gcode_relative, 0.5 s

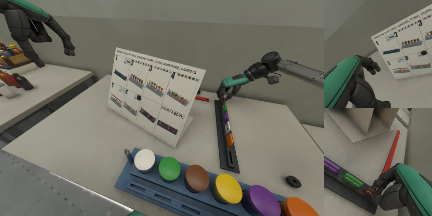R 589 -348 55, 0 0 -100, 31 95 0, 4, tips 15 37 125, 24 55 126, 6 56 126, -10 41 66, -21 39 60. L 479 270 309, 0 1 -100, -96 27 0, 70, tips 14 -4 124, 23 -89 125, 6 -89 125, -10 -40 66, -21 -39 60. Base. Head -2 34. Camera 160 -4 412, 72 -3 -70, -4 -100 1

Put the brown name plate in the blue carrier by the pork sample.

T1 G91 G1 X-5.2 Y4.1 Z49.9 A0.0 B0.0 C4.8 S0.0
T1 M100 (thumb) 1.7 15.9 -7.0
T1 M100 (index) -1.4 -7.4 -3.8
T1 M100 (middle) 0.1 -6.4 -4.4
T1 M100 (ring) 0.0 0.0 -3.1
T1 M100 (little) -0.6 0.7 -2.4
T2 G91 G1 X0.0 Y0.0 Z0.0 A0.0 B0.0 C0.0 S70.4
